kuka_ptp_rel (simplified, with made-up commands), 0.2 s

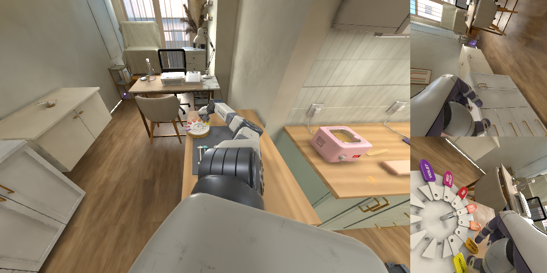R joints -19 62 38 52 71 -43 -45, 319 -869 59, -5 -34 -94, 96 -28 5, 13, tips 15 27 125, 15 67 126, 6 43 73, -10 40 65, -22 40 58. L joints 93 93 -80 125 99 -49 -48, 480 339 324, 55 15 -82, -35 93 -6, 12, tips 15 -28 125, 16 -66 126, 7 -43 74, -10 -40 66, -22 -39 59. Torso joints 782. Base. Head -73 42. Camera 75 -80 640, 22 -71 -67, -96 -29 0

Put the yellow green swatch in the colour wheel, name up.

R: PTP_REL {A1 -0.57, A2 0.06, A3 0.51, A4 0.55, A5 -0.16, A6 -0.25, A7 0.45}
R: GRIP(12.8)
R: SET_little({little_x 0.6, little_y -0.6, little_z 1.1})
L: GRIP(11.6)
